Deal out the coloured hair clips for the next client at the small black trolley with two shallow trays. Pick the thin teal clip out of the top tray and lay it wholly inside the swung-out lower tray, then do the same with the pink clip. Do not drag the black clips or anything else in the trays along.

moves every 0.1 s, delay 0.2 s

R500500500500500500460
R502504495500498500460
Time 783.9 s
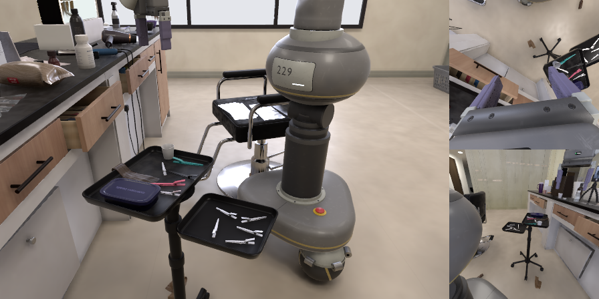C527 R450538481500600500573500432094e509422503

R505512488500495500460
R508519481500490500500
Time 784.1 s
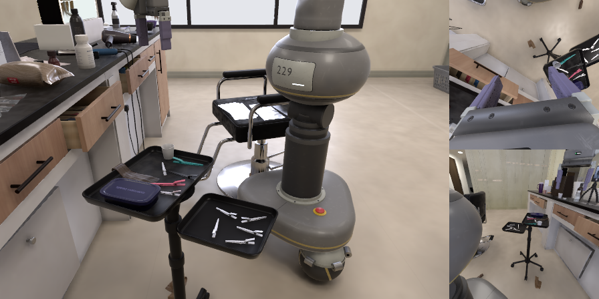C527 R450538481500600500574500432094e509422503

R510522477500484500460
R509522478500479500463
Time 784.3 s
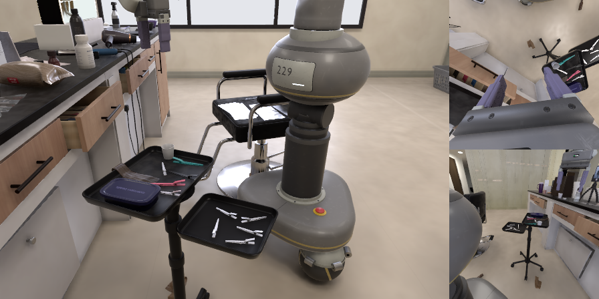C527 R451541478500600500577500436056e507423502

R509520479500477500500
R508519481500476500500
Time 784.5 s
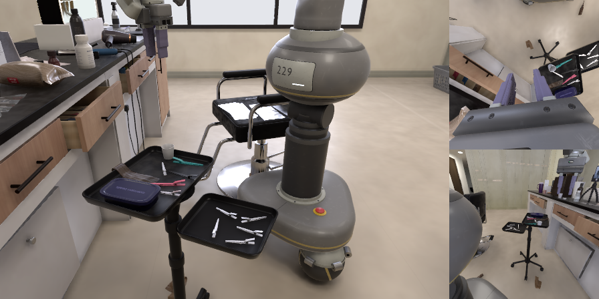C527 R453545474500600500584500445019e506425500

R508518481500476500500
R507518482499476500500
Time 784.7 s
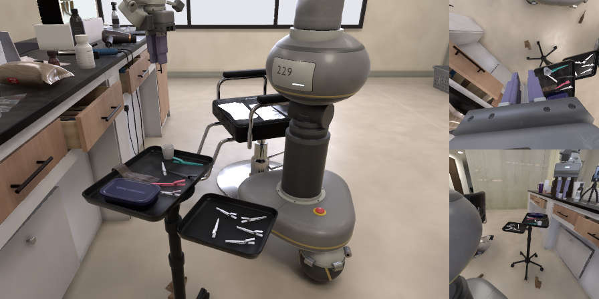C527 R455548471500600500591500458019e505427498

R507518482499476500500
R508518482500477500500
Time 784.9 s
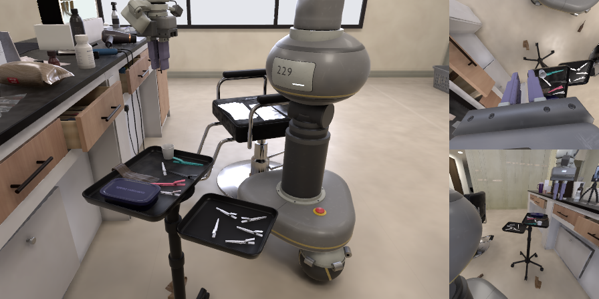C527 R456551468500600500596500471019e503429497

R508518482500477500500
R508518482500477500500
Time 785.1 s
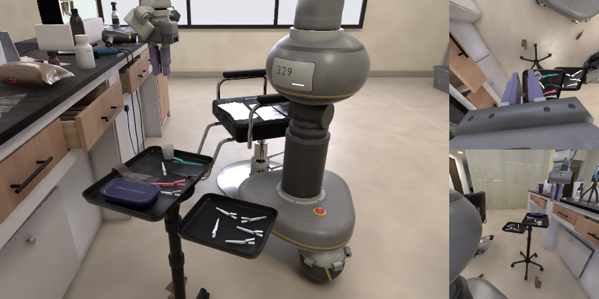C527 R457555465500600500599500485019e502432496

R507518482500476500500
R507518482499476500500
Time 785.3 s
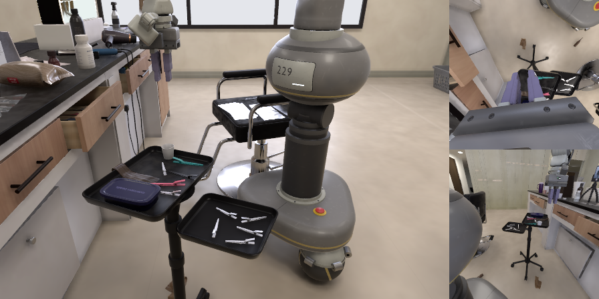C527 R458558461500600501600500499019e500434495

R507518482499476500500
R507518483499477500500
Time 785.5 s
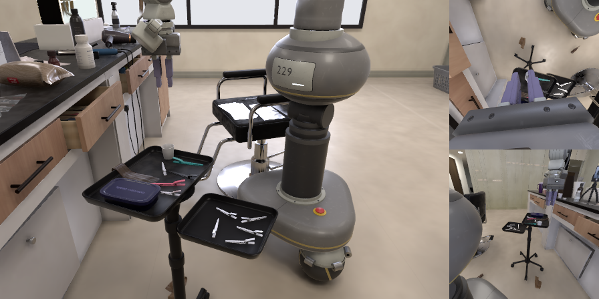C527 R460561458500600500599500514019e499436493

R508519482500477501500
R508519482500477501500
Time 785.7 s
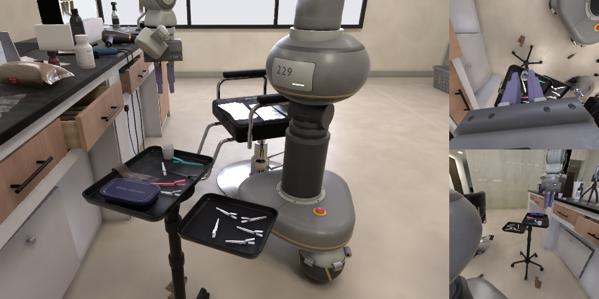C527 R461564455500600500596500528019e498439492

R508519482500476500500
R507518483500476500500
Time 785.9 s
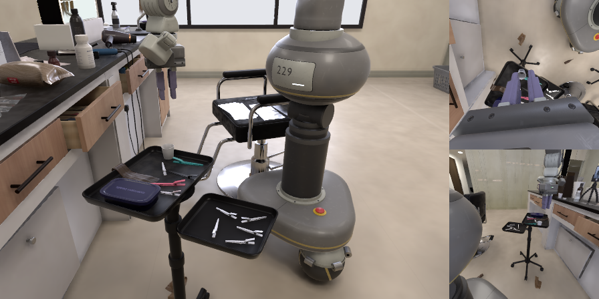C527 R462568452500600500591500541019e497442490

R507518482500476500500
R507519482500477500500
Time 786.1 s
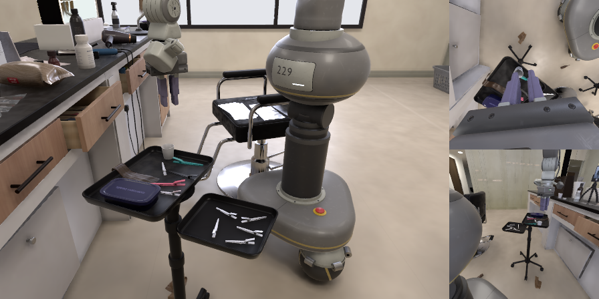C527 R463571449500600500585500553019e496445488

R507519483500477500500
R507519483499477500500
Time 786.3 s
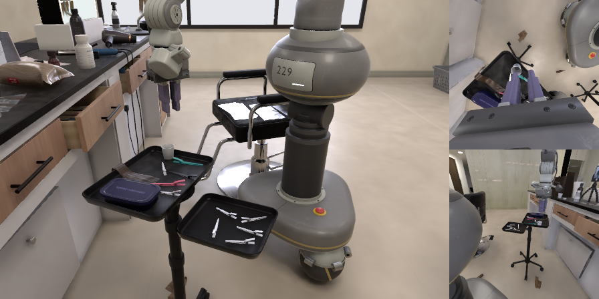C527 R465574446500600500576500565019e495448487

R507519483499477500500
R507519483500476500500
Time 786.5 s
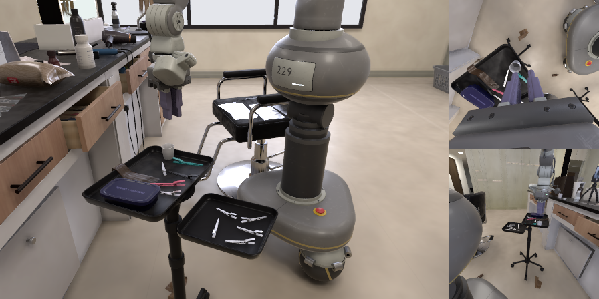C527 R466578443500600500566500575019e494451485

R507520483500476500500
R508523482500477500500
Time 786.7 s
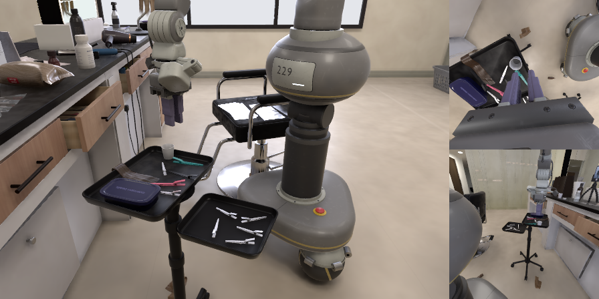C527 R467581440500600500555500583019e493454484

R509527481500478500500
R508528482500483500500
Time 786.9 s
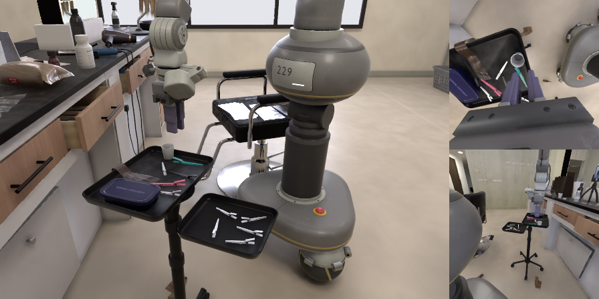C527 R468585437500600500543500590019e492458482

R506526485499489500500
R504519491
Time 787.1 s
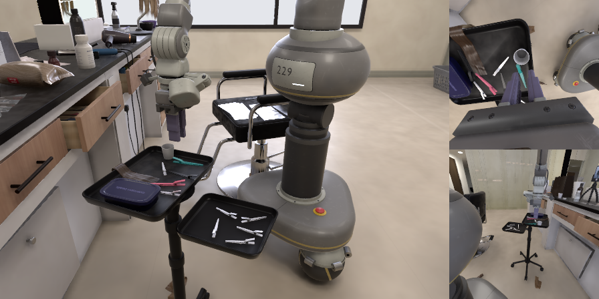C527 R470590434500600501532499595019e492463479

hold
hold
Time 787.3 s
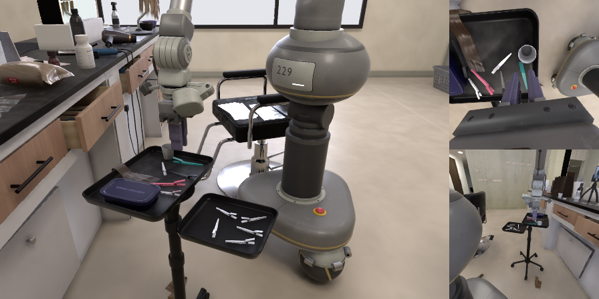C527 R470594432501600500528500596019e491467478

R500500500500500501500
hold
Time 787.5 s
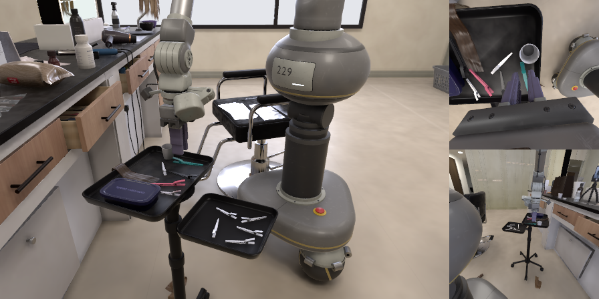C527 R471595432500600500528500596019e491468477

hold
R500506500
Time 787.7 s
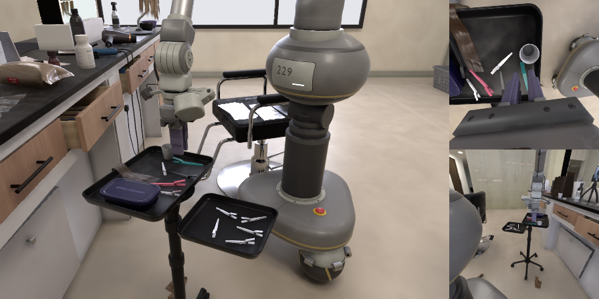C527 R471595431500600500527500596019e492468477

R500512499
R500518499
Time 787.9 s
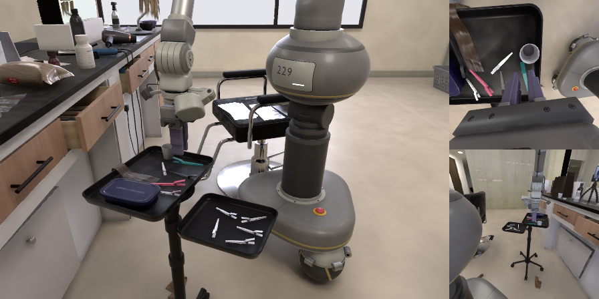C527 R471595431500600500527500596019e492468477

R500518500
R500515501
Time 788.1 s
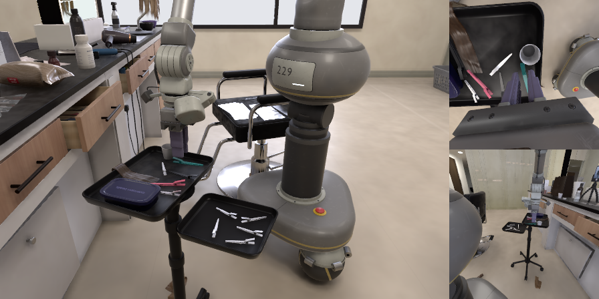C527 R471598431500600500527500596019e492470476

R500511500
R501506500
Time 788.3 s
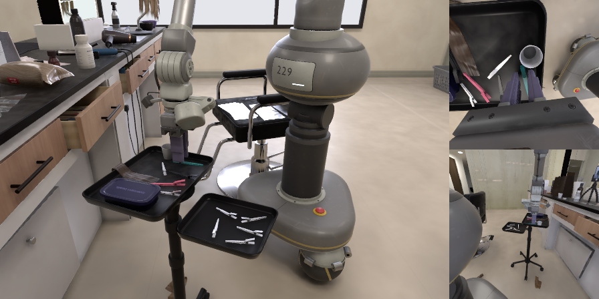C527 R470601431500600500528500596019e491473475

R501503500
hold
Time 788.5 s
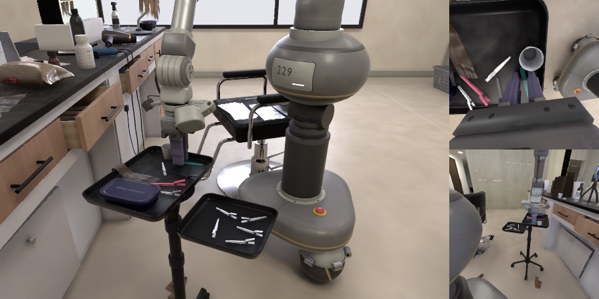C527 R471603431500600500528500596019e491474475

R500500500500500500488
hold
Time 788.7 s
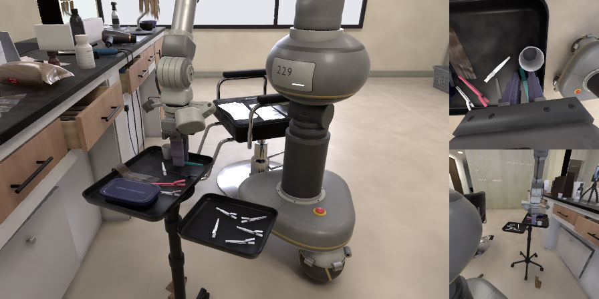C527 R471603431500600500528500596019e491474475

hold
hold
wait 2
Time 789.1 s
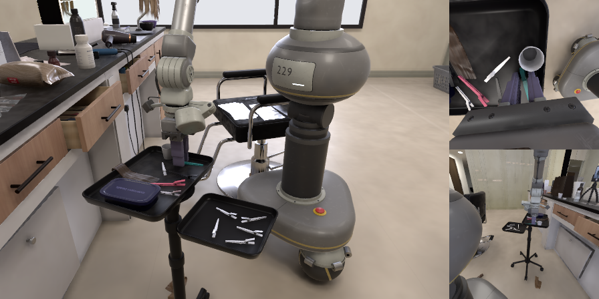C527 R471603431500600500528500596008e491474475

hold
R500500500500500500497
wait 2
R500493500
R500486500
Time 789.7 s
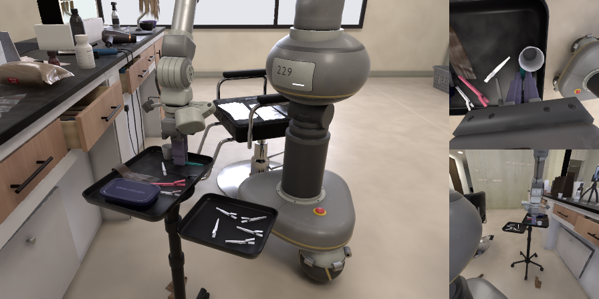C527 R471603431500600500527500596008e491475475

R500474500
R501468500
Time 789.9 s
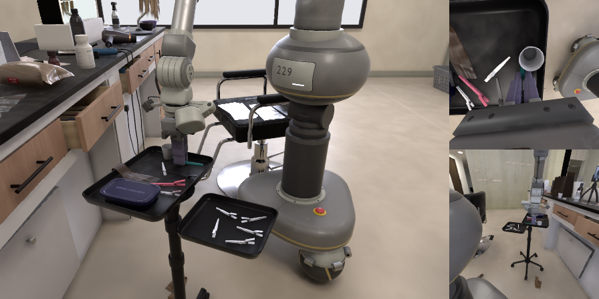C527 R470601431500600500527500596008e491473475

R500468500
R500475500
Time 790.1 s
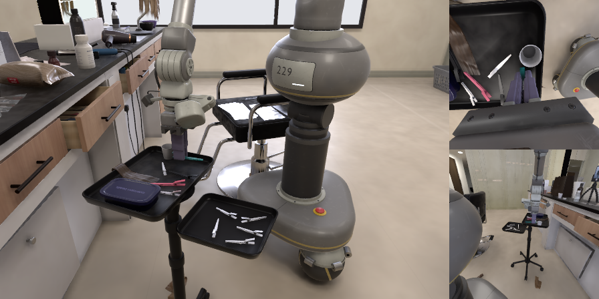C527 R471596431500600500528500596008e492468476

R500485500
hold
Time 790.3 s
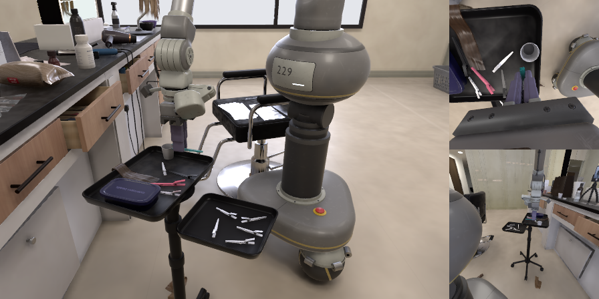C527 R471591431500600500528500596008e492464477

hold
hold
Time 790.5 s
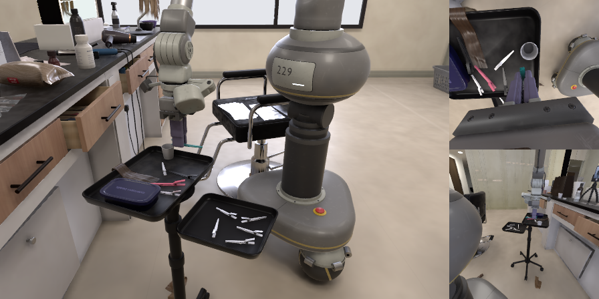C527 R471589431500600500528500596008e492463478

R507500491
R515500480
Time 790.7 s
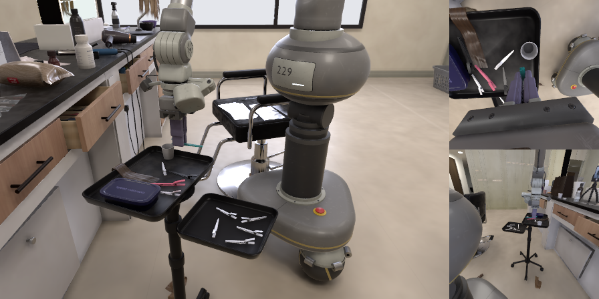C527 R471589431500600500528500596008e492463478

R527500464
R534499454
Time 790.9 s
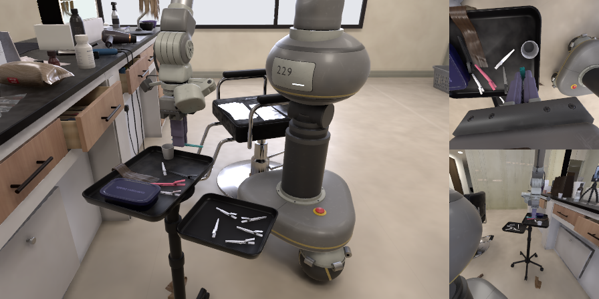C527 R473589429500600500527500596008e493463476

R540500447500499500500
R542502445
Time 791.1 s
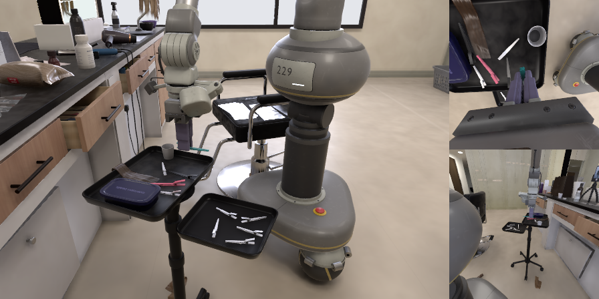C527 R478589421500600500528500596008e496464470

R542509445
R540518447
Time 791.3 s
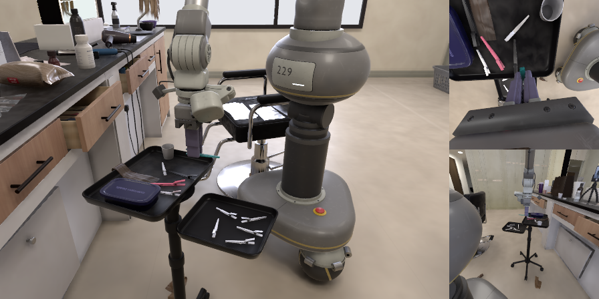C527 R485589412500600500527500596008e500465463

R536530453
R530542460499499500500
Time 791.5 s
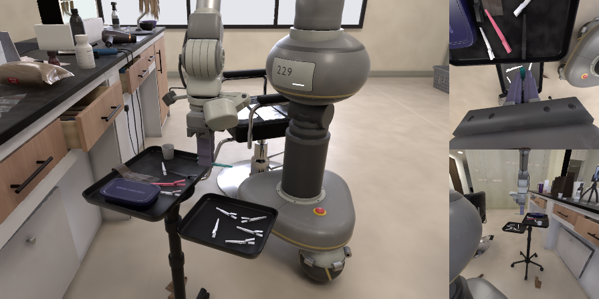C527 R492592403500600501527499596008e505469456

R522553471
R514559481
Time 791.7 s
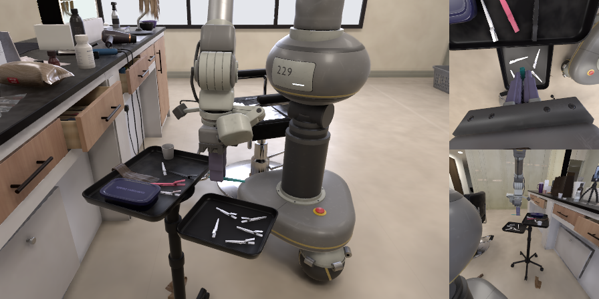C527 R498598395500600501527499596008e509477450

R507555491
R503546497
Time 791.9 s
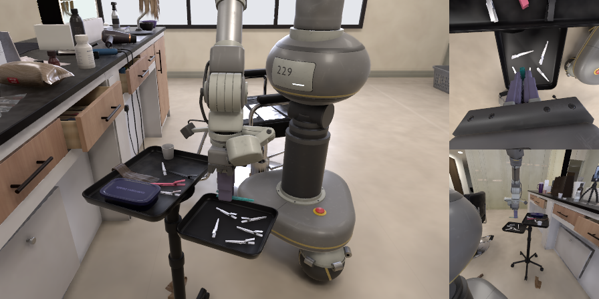C527 R501608391500600501526499597008e512487447

R500535500
R499526500
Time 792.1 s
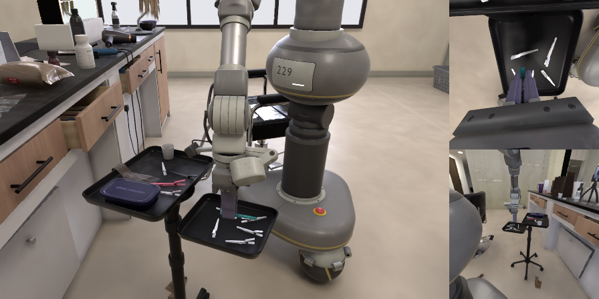C527 R502617390500600501526499597008e514496446

R499519500
R500514500500500500505
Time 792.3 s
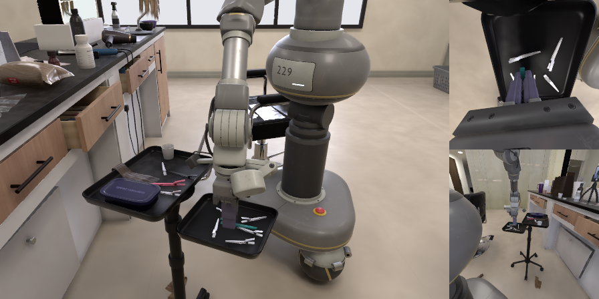C527 R502622390500600500526500597008e515501446

hold
hold
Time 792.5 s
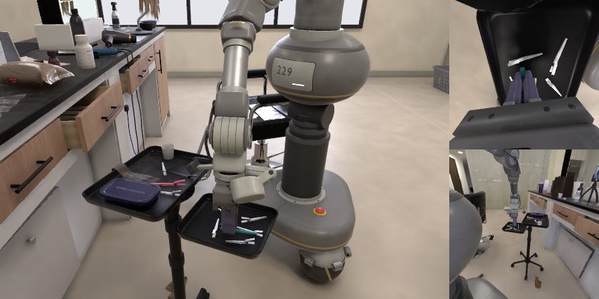C527 R502625390500600500526500597008e516504446

hold
hold
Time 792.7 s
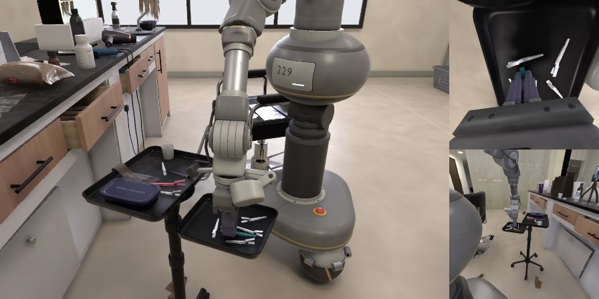C527 R502626390500600500526500597013e516505446

hold
R499488500
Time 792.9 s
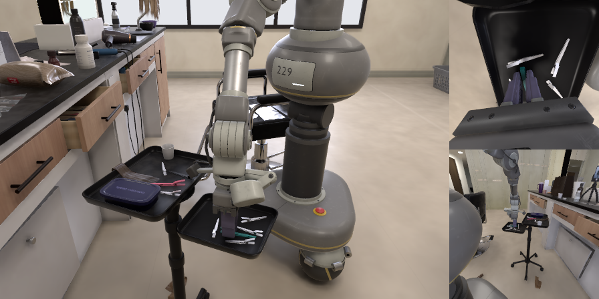C527 R502626390500600500526500597013e516505446

R499475500500499500510
R498457501500498500500e488456503
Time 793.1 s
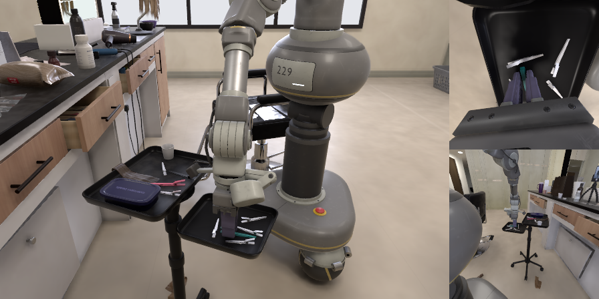C527 R502625390500600500526500597013e516505446

R496445502500496500500e486446506
R491437505500494500500
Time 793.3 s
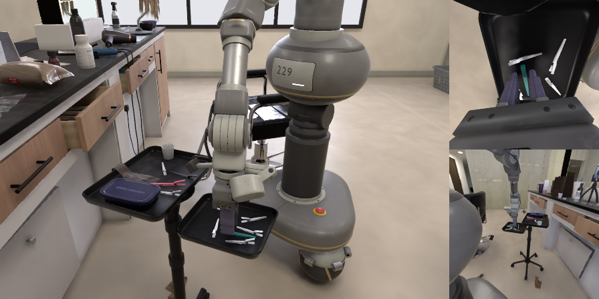C527 R502619390500600500525500597023e514498446

R484436509500492500500
R473441514500490500500
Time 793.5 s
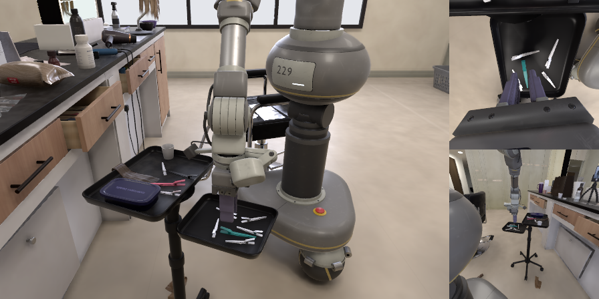C527 R500608391500600500522500598023e512488447

R463449518501489500500
R453462523501489500500
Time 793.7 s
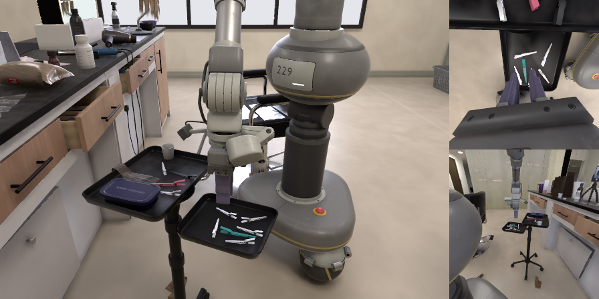C527 R497598392500600499517501599023e509478451

R447476527501489499500
R448495527500490499500
